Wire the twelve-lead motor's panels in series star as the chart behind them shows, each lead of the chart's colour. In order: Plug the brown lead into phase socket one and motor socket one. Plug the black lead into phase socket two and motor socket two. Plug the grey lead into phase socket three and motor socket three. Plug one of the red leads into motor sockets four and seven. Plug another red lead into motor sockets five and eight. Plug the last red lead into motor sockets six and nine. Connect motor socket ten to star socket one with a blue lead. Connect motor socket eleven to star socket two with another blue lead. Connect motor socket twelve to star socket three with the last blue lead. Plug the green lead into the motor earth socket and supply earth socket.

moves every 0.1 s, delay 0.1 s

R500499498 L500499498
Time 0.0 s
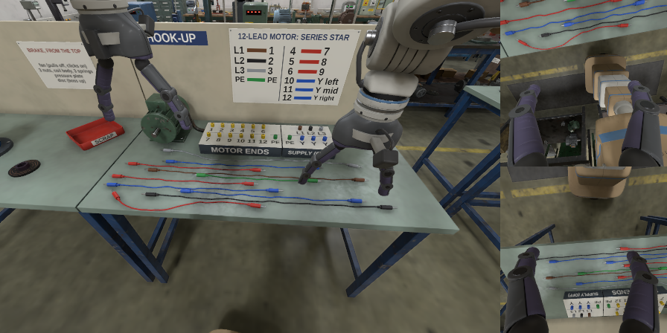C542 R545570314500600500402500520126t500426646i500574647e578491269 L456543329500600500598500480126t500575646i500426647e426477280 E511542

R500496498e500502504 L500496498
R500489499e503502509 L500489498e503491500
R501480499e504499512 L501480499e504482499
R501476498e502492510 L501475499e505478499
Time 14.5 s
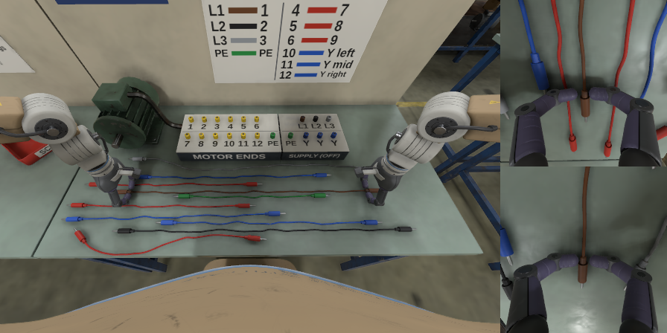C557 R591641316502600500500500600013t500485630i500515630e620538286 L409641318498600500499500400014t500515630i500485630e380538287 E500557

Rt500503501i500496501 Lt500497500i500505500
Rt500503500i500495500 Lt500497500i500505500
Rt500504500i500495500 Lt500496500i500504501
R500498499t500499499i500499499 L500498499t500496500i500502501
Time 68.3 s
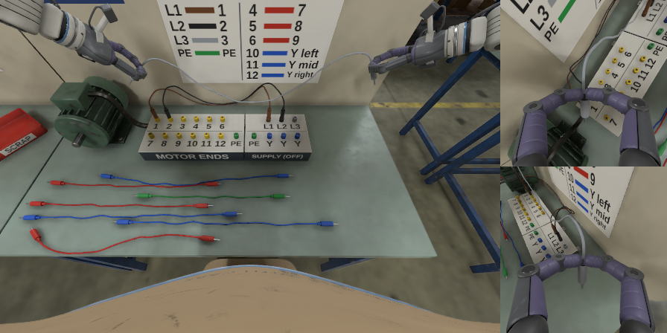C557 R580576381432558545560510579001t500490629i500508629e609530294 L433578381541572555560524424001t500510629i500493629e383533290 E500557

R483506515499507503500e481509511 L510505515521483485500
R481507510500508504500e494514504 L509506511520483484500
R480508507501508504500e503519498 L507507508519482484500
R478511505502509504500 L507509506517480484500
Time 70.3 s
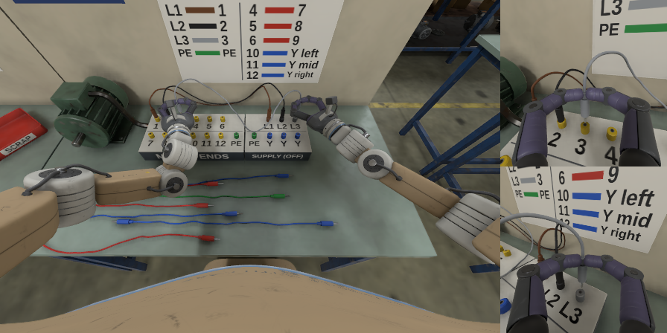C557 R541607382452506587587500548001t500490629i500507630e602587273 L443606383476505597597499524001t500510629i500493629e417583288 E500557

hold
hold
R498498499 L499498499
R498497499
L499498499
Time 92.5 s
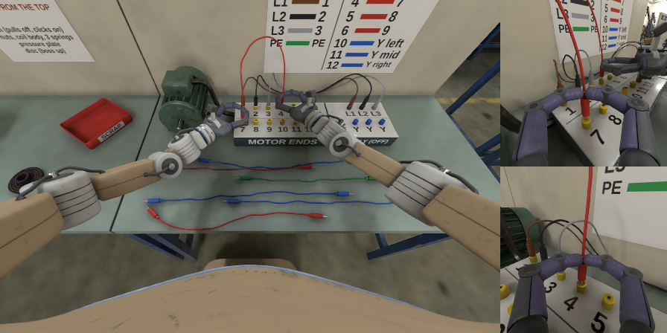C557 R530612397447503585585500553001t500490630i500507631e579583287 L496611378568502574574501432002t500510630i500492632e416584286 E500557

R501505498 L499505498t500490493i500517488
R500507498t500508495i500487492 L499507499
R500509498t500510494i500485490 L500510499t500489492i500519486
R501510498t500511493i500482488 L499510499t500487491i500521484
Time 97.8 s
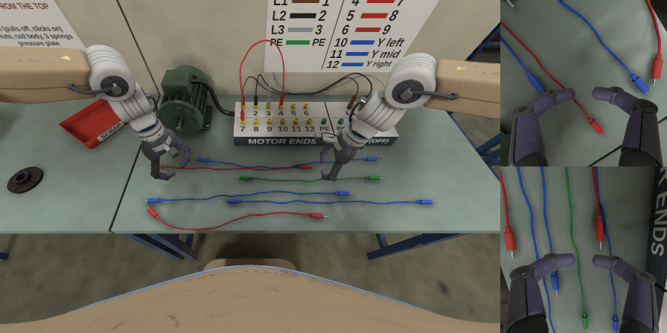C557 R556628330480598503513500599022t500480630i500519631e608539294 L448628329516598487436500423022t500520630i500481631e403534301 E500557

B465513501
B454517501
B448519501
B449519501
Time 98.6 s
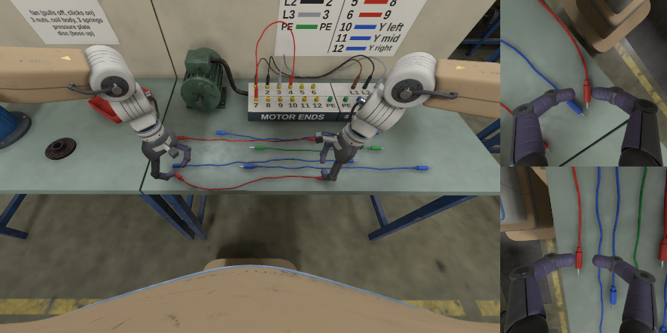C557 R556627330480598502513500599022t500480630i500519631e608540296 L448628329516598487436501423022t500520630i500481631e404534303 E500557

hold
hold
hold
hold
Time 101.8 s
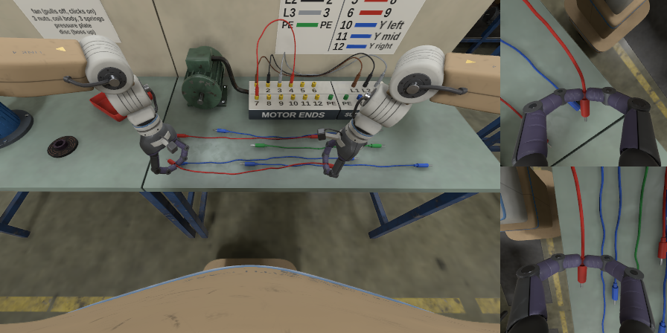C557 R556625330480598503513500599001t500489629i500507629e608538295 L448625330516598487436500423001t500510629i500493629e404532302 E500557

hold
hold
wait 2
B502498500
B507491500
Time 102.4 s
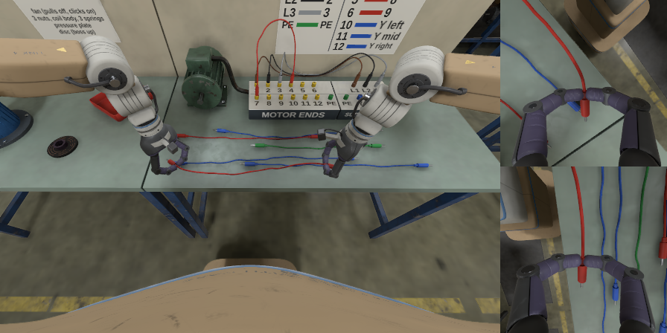C557 R556625330480598503513500599001t500489629i500507629e609538295 L448625330516598487436500423001t500510629i500493629e404532302 E500557

B514482500
B521472500
B527465499
B533457499
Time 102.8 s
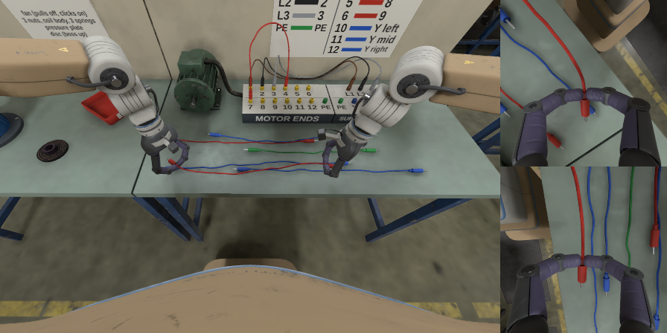C557 R557625330480598503513500599001t500489629i500507629e609538295 L449625330516598487436500423001t500510629i500493629e405532303 E500557

B537453499
B540449499
B542446499
B541446499
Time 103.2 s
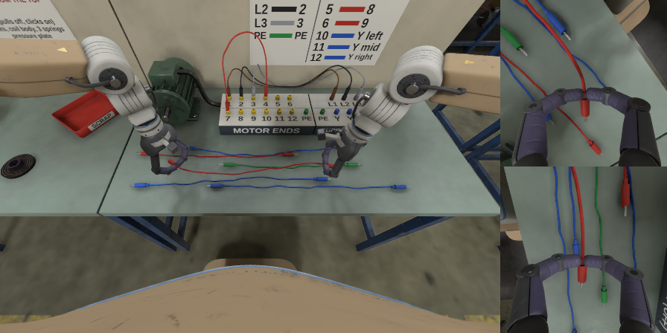C557 R556625330480598503513500599001t500489629i500507629e609538295 L448625330516598487436500423001t500510629i500493629e404532302 E500557

B540448499
B539450499
B534456499
B530461499
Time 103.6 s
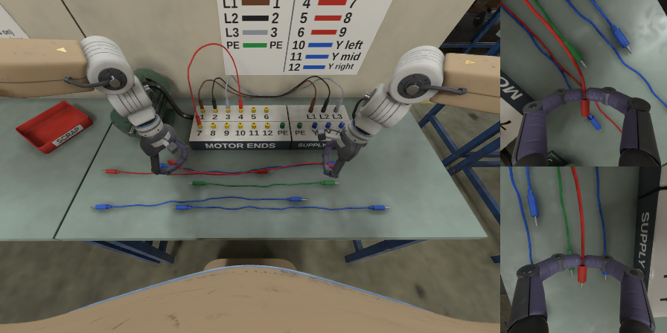C557 R556625330479598502513500599001t500489629i500507629e608538294 L448625329516598487436500423001t500510629i500493629e403532302 E500557

B525468499
B518477500
B511486500
hold
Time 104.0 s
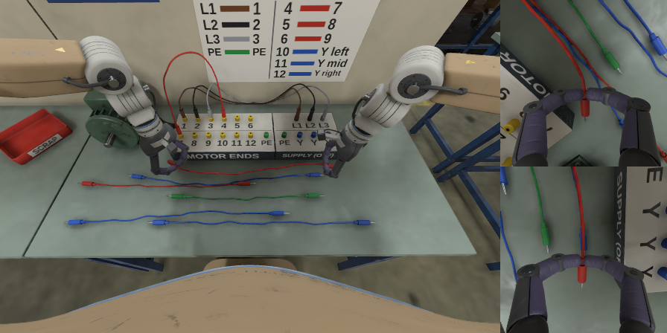C557 R556625329479598502513500599001t500489629i500507629e608538294 L448625329516598487436500423001t500510629i500493629e402532301 E500557

hold
hold
hold
hold
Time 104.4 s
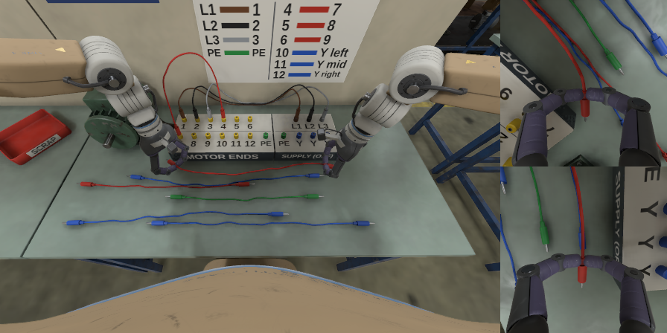C557 R556625330480598503513500599001t500489629i500507629e609538295 L449625330516598487436500423001t500510629i500493629e404532302 E500557

hold
hold
R498496499502499502500 L499497499501499493500
R497494500504499504500 L499495500501497485500
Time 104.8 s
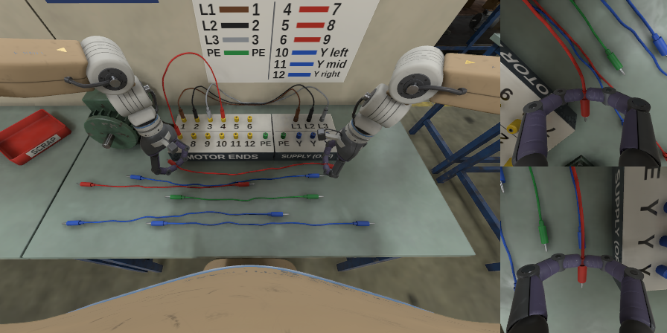C557 R556625330478598503513499599001t500489629i500507629e609538294 L448625330519597487436503423001t500510629i500493629e402533301 E500557

R496492500505498507500 L498493500500495478500
R494490501505497509500 L499491500500493475500
R494490501506497510500 L499490501499491473500
R493489501506498510500 L499489502498490473500
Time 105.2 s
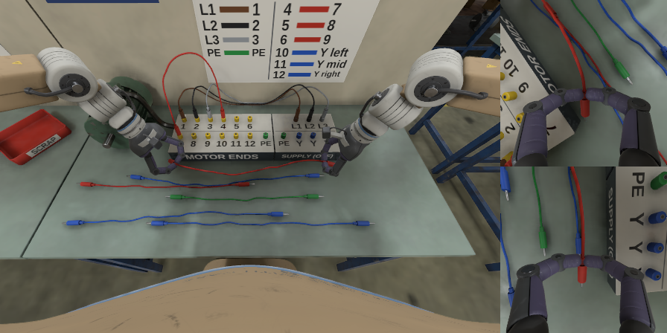C557 R554621331467594510510493599001t500489629i500507629e616539290 L449621331552585490448522417001t500510629i500493629e387539293 E500557

R492489502506498510500 L499489503497488474500
R490488503506497511500 L500488503496487475500
R488487503506498512500 L500487503495485475500
R486487503506498512500 L500487503494484477500
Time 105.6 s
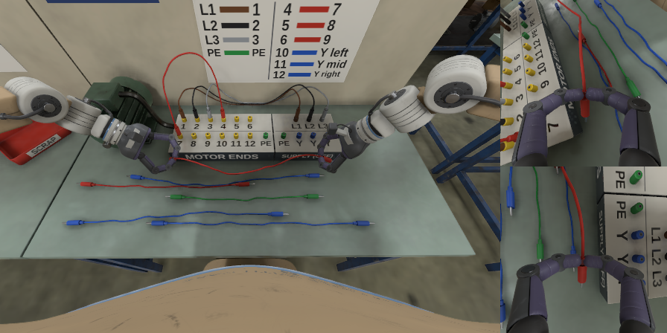C557 R549617333453587517508486599001t500489629i500507629e621541285 L450616333580560498474530408001t500510629i500493629e378548283 E500557

R483485505506499513500 L501486504493483478500
R481485506505499514500 L502484505492482479500
R478483507505500515500 L502483506491480481500
R476483508505500515500 L502482506491478483500e489515475
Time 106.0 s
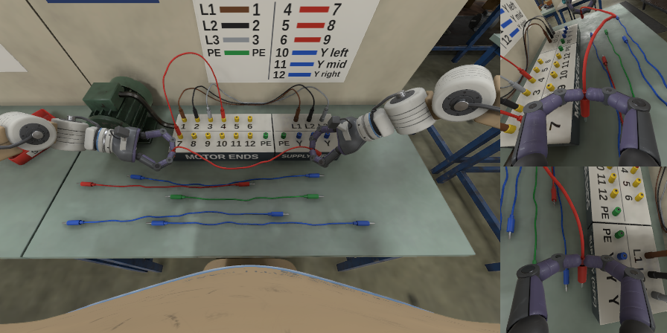C557 R541610336437575522510480597001t500489629i500507629e623544282 L451610336592536515507522403001t500510629i500493629e372557273 E500557

R472481510504501515500 L503481507492477485500
R468481512504502516500 L504479509492476487500
R463481515504504517500e489514507 L505479511493475489500
R460481518503506519500e484517510 L505479512493474490500
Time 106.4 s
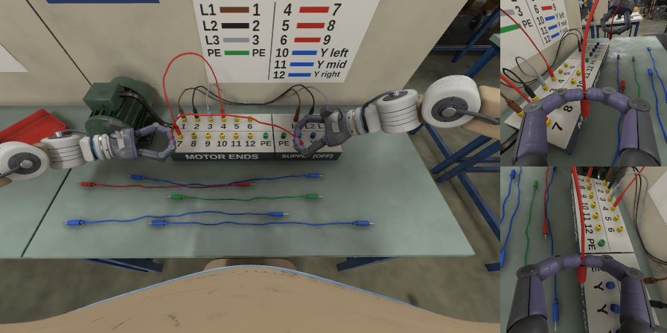C557 R527602342423557528518477596001t500489629i500507629e620549284 L452602341588523543543505410001t500510629i500493629e368560263 E500557

R458482522502508520500 L505479514494473492500
R456483527502510520500 L506481515496473494500
R457487531501513520500 L506486516497475496500
R457491534501515520500 L506490517498476497500
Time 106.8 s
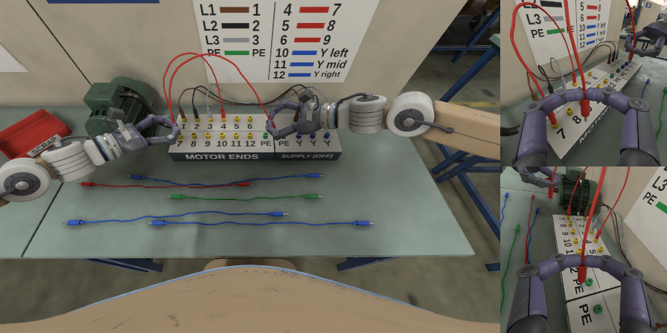C557 R509595354415534540536482592001t500489629i500507629e610560289 L453594348568519571573494432001t500510629i500493629e368563260 E500557

R460496539501519520500 L506496518499476498500
R465501540500521518500e449535505 L505502517501476499500e525531514
R472506537500520514500 L505507516502475501500
R478509532500518511500 L506510515503472502500
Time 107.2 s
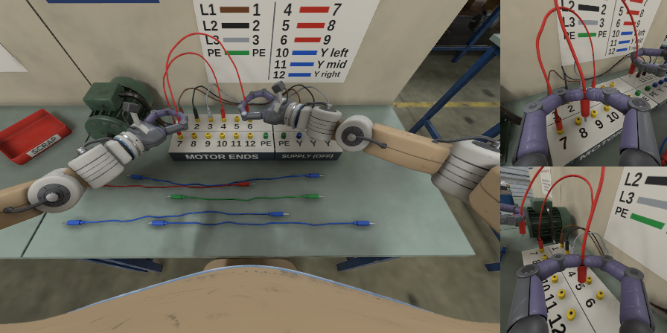C557 R494595371422513562562494579001t500489629i500507629e591573291 L455595357540518590592492461001t500510629i500493629e378575264 E500557

R486511524500514508500 L505512512504471502500
R490512517500511505500 L505514508505471503500
R495512512500507503500 L504515506506472504500
R497514508500504502500 L504515505507474505500
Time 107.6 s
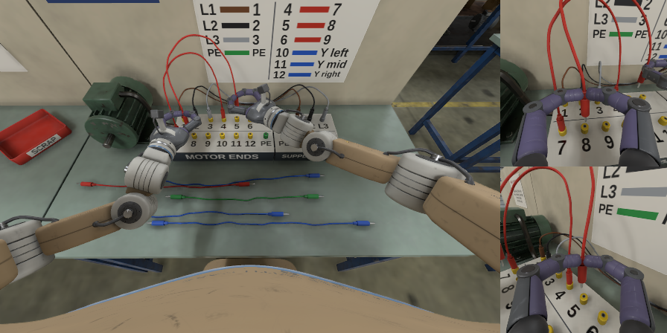C557 R489600380432507573573500568001t500489629i500507629e576579290 L455601361502513599600495498001t500510629i500493629e406596266 E500557

R498515504500503501500 L503514503507479505500e567520496
R499513502 L502512501506486504500e548512492
R500507500 L502507499503493503500e528506494
L501501499e511501499
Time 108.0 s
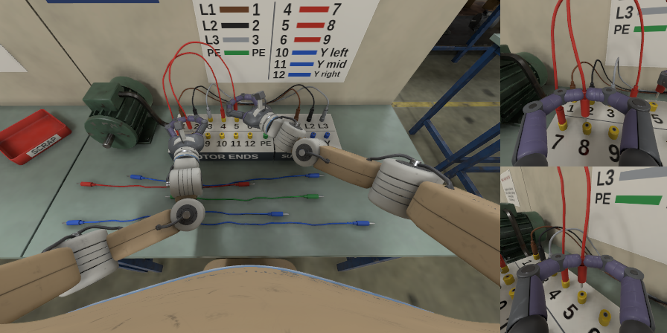C557 R489606382434506575575501566001t500489629i500507629e570581289 L455606362480505598598499520001t500510629i500493629e425602263 E500557

Le503500502
hold
hold
L501498499
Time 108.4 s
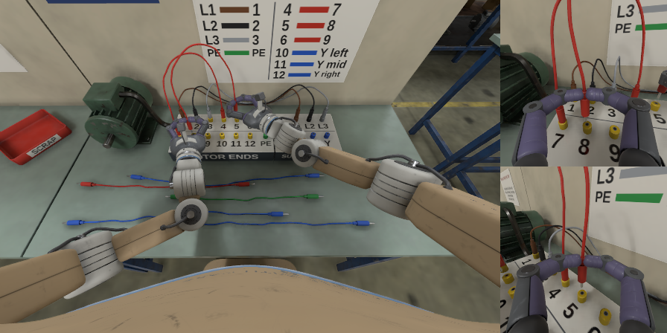C557 R489606382434506575575501566001t500489629i500507629e570581289 L455606362480505598598500520001t500510629i500493629e426602263 E500557

L502498499
R501498499 L502497500
hold
hold
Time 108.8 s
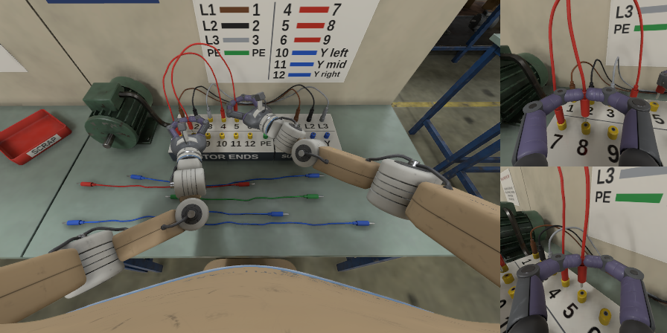C557 R489606382434506575575501566001t500489629i500507629e570581289 L455606363480505598598500520001t500510629i500493629e426602263 E500557

hold
hold
hold
hold
R501501498 L500502499501499500500
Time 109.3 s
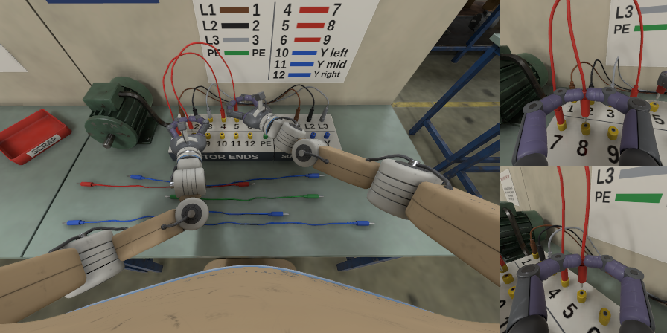C557 R489606382434506575575501566001t500489629i500507629e570581289 L455606363481505598598500520001t500510629i500493629e426602263 E500557

R502504498501500500500 L499505500
R501505498 L500506500501499500500e506503496
R500505498 L500505500e506503494
R500505498 L500505499
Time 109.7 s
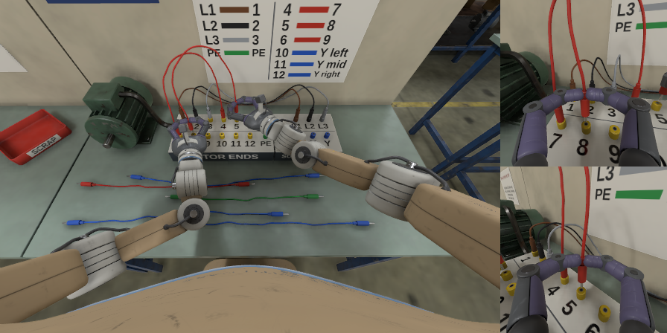C557 R489608382434506575575500566001t500489629i500507629e569582288 L455608363479504598598500521001t500510629i500493629e428603261 E500557

R500505499 L500506499
R501506499 L500507499
R501506499 L500506499
R501507498 L500508498
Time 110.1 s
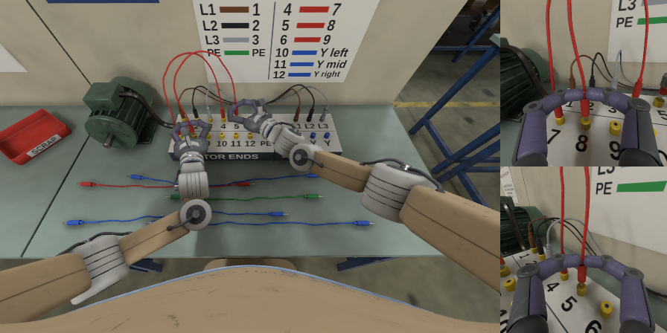C557 R489611382434505575575500566001t500489629i500507629e566583288 L455611363479504598598500521001t500510629i500493629e429603261 E500557

R500509498 L500508499
R500509499 L500509499
R500511499 L500511499
R501508499 L500508499
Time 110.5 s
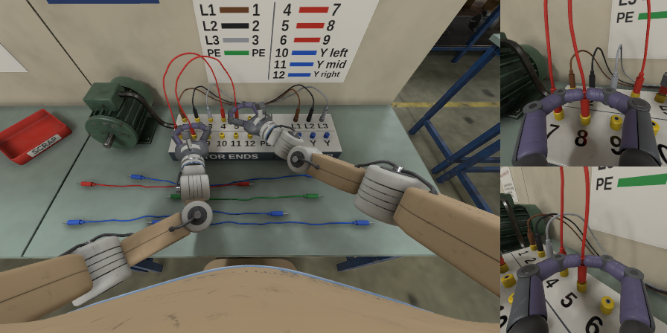C557 R489614382434505575575500566001t500489629i500507629e562583288 L455614364479503598598499521001t500510629i500493629e430603261 E500557

hold
hold
hold
hold
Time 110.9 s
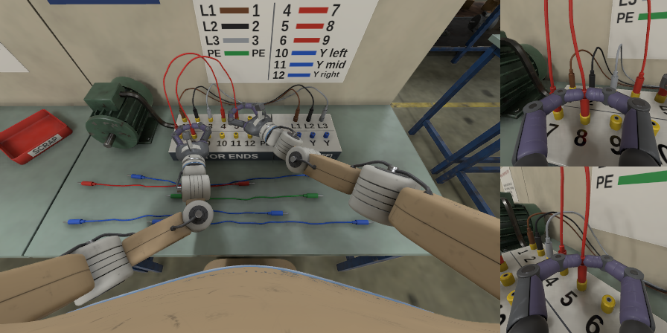C557 R489614383434504575575500566001t500490629i500507629e561583288 L455614364479503598598499521001t500510629i500493629e430603262 E500557

hold
hold
hold
R501502499i500481488 L500503499i500518488
R501499498t500506496i500491494 L500499499t500494496i500509494
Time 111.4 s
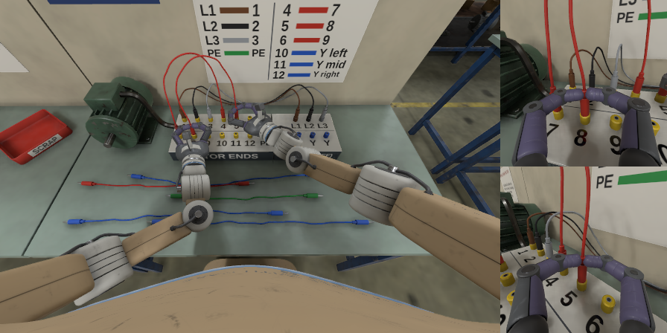C557 R489614383434505575575501566001t500489629i500507629e562583289 L455614364479503598598499521001t500510629i500493629e430603262 E500557

R501498498t500496500i500505500 Lt500504501i500496500
R502498497t500491501i500512501 L500498498500501500500t500510503i500489502
R506497492500499499500t500491501i500513502 L501497491499504498500t500510502i500488502
R510494487500497499500t500492501 L502496483498509496500t500507500i500489502
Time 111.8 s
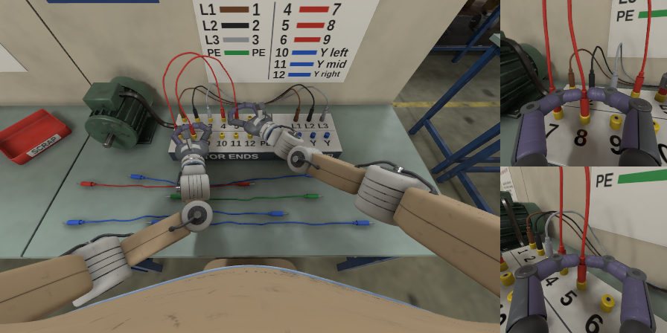C557 R490614382434506575575501566014t500483630i500514629e567584287 L455614363480505598598499520013t500516631i500487629e428604259 E500557

R512493485500495497500t500498500i500503501e531496503 L503495480497515494500t500502499i500496501
R511494485499494496500e530492505 L502495483496520493500t500499499
R511495487498493495500t500502500 L501495485495524492500t500499500i500501500
R510496488498492495500 L500495487495526492500e430472499
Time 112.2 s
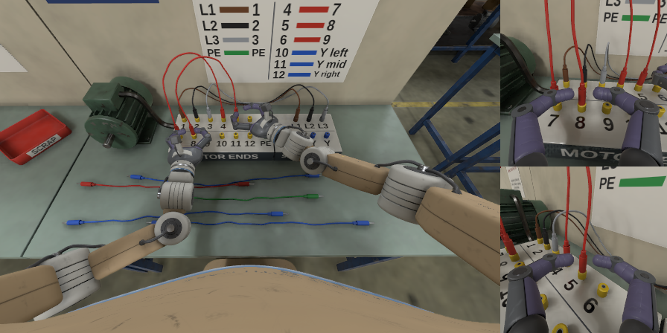C557 R494612376429510570570498571023t500480630i500519631e580582288 L457613356504511599600491497023t500520630i500480631e406601254 E500557

R509494488499491495500 L499496487496527493500e433464503
R508495488499491494500 L499497488497528494500
R509495488498491493500 L499497488498529494500
R509495486498490493500 L498497489499528495500
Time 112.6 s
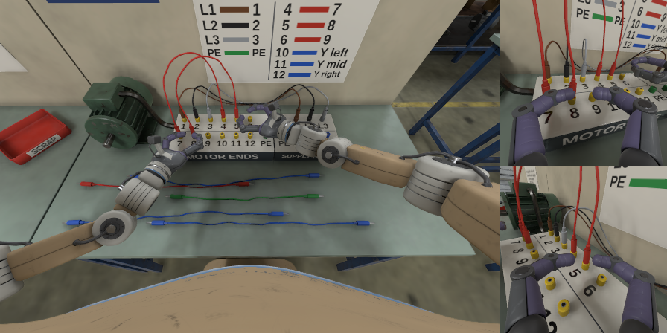C557 R498611371423518561561494579022t500481630i500519631e589576290 L458611351541514590590481462023t500520630i500481631e383587255 E500557

R510495485498489492500 L496498489500529497500
R511495483498489490500 L495499489501529498500
R513497479498488488500 L493499488502528500500
R516497474498487487500 L490499486504528502500
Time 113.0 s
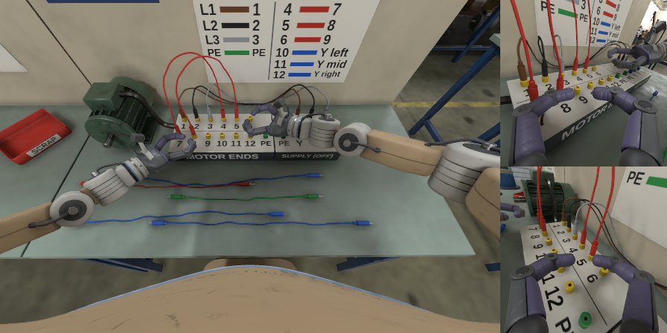C557 R502610364418530548548490587022t500481630i500519631e598568292 L457611346573511567567477430023t500520630i500481631e375576258 E500557

R519498468498485484500e521468505 L486501484506528504500
R523499462497484481500e520465505 L481502483507527506500
R527501458497484478500e518463504 L475503482507525509500
R530502457497486477500e515463503 L471504482508522512500
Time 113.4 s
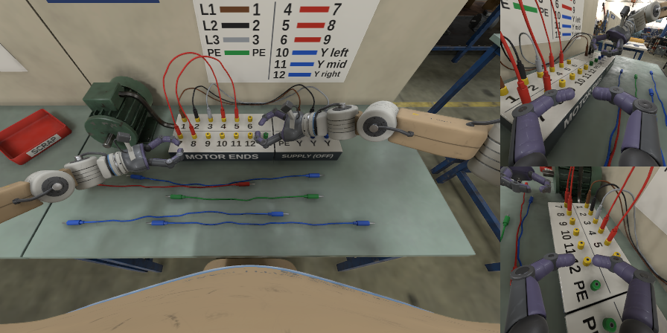C557 R510611350420551530526484595022t500481630i500519631e607555292 L451613338592513536537488408023t500520630i500481631e373568264 E500557

R533503462496487477500 L467503482509520515500
R533503469496489477500 L465502483509518518500
R529503478496492478500 L468501486508516522500
R526503485496494480500 L472501489507513524500
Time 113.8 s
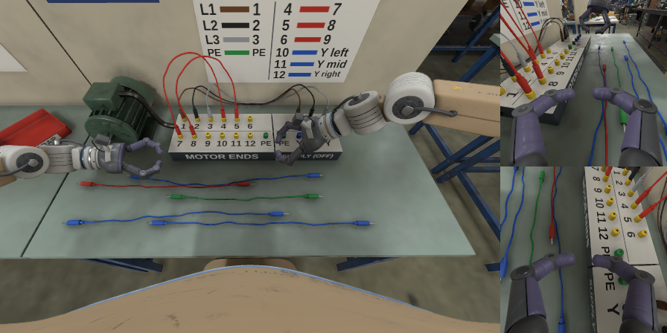C557 R523613335437576515504484599022t500481630i500519631e611542293 L437615330594531513512505401023t500520630i500481631e370555270 E500557

R520504490496496483500 L479501492505510526500
R516505493496498484500 L484501493503508527500e499468509
R513505496496499486500 L488501495502506528500e501471509
R510506498496499487500 L491502496501504528500
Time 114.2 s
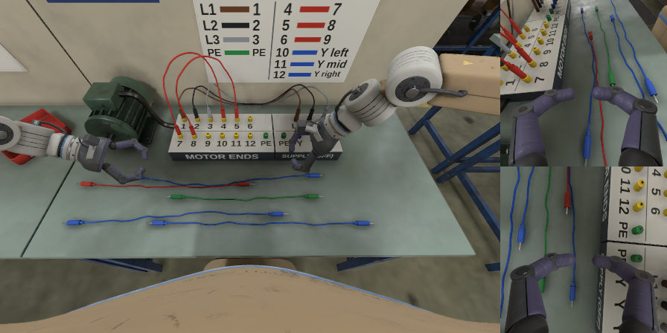C557 R532615331456590508497490599022t500481630i500519631e605536297 L428618327578562505496513401023t500520630i500481631e368543272 E500557

R507507498496500488500 L495503497499502529500
R505507498497500489500 L498503498497500528500
R504506499497500491500 L500503498496499527500
R502506499497501492500 L501503498496498525500
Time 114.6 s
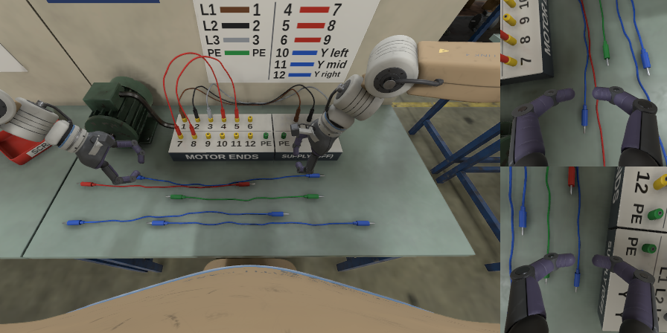C557 R535619331471596502495496600022t500481630i500519631e597534301 L425620326548588502490508401023t500520630i500481631e372537278 E500557

R501505498498501493500 L502502499496497521500
R501504498498501495500 L502502500497497516500
L502500499498498510500
R501500498500500499500 L501499499
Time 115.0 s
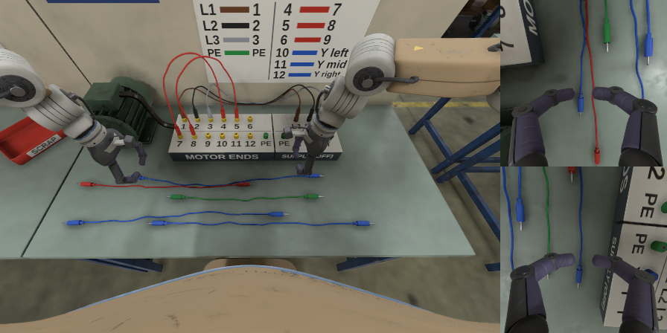C557 R535622330479598499496500600022t500481630i500519631e591534302 L424622326522597499492501400023t500520630i500481631e379534286 E500557

hold
hold
hold
B499507500
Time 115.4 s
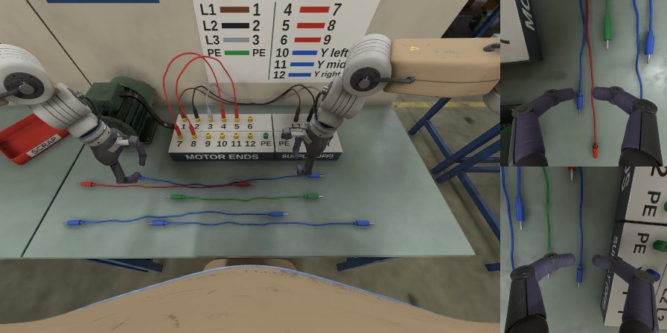C557 R535622330480598499496500600022t500481630i500519631e591534303 L424622326521598499492500400023t500520630i500481631e379534286 E500557

B496519500
L499499498 B493533500
B491545501
B490553501
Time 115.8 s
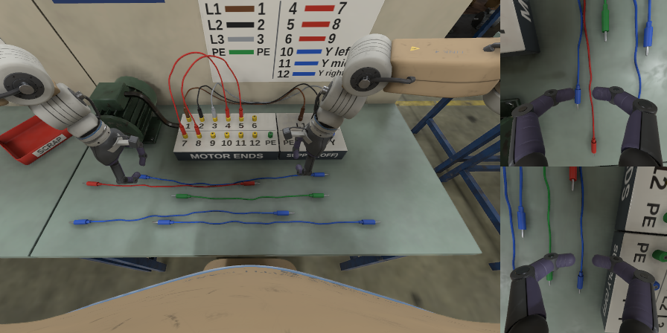C557 R534622330479598499496500600022t500481630i500519631e587534302 L423622326521598499492500400023t500520630i500481631e374534285 E500557

B489556501
B489556501
B490551501
B491543500
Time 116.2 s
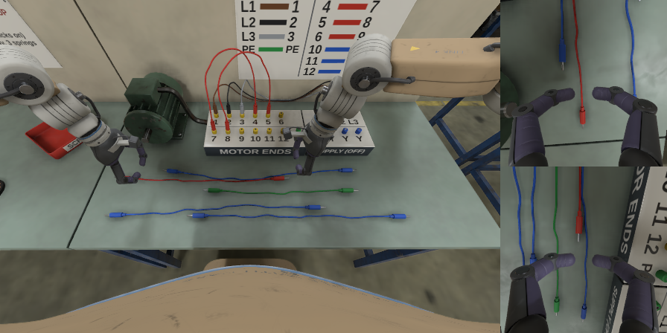C557 R535622330480598499496500600022t500481630i500519631e590534302 L424622326521598499492500400023t500520630i500481631e377534286 E500557

B493532500
B496518500
hold
hold
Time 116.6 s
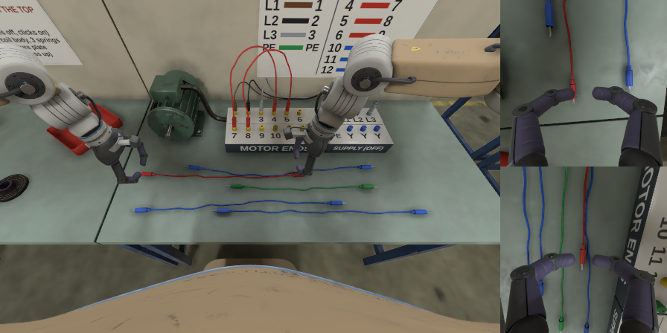C557 R536622331480598499496500600022t500481630i500519631e593534303 L425622326521598499492500400023t500520630i500481631e381534287 E500557

hold
hold
hold
hold
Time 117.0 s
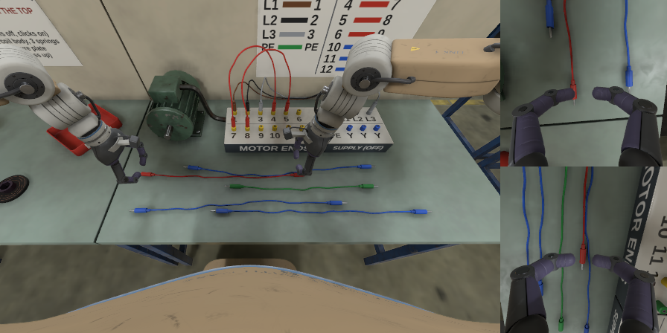C557 R535622330480598499496500600022t500481630i500519631e591534302 L424622326521598499492500400023t500520630i500481631e379534286 E500557

hold
hold
R501511497500500495500 L502508505500500506500
R501523496501501489500 L502519512501501512500
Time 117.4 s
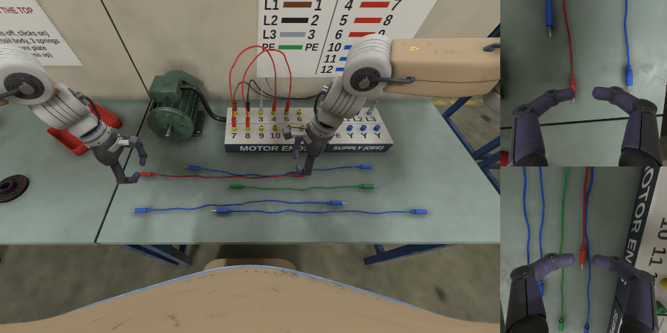C557 R535622330481598499496500600022t500481630i500519631e590534303 L424623326520598499492500400023t500520630i500481631e381534288 E500557

R502529497501501487500 L502526514501501514500
R502529497501500488500 L502527511501500512500
R501525497501500491500 L502526506501500509500
R501520497501500494500t500504500i500495500 L501522502501500506500t500496500i500505500
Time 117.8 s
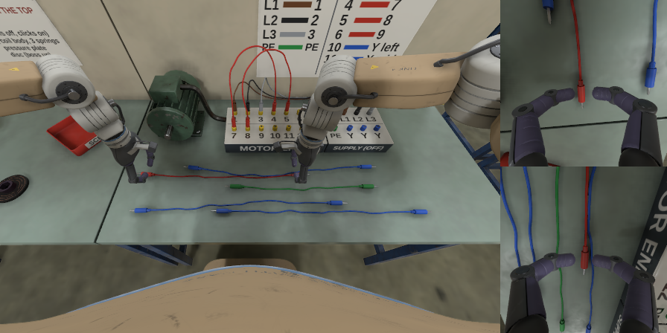C557 R536635329498600500496500600022t500481630i500519631e578540305 L424634331503600499491500400023t500520630i500481631e392539296 E500557

R501514498501500497500 L501515500501501504500
R501510498t500504500i500495500 L501510499t500496500i500505500
R501504499t500503500i500495500 Lt500497500i500505500
Rt500503500i500495500 Lt500497500i500505500
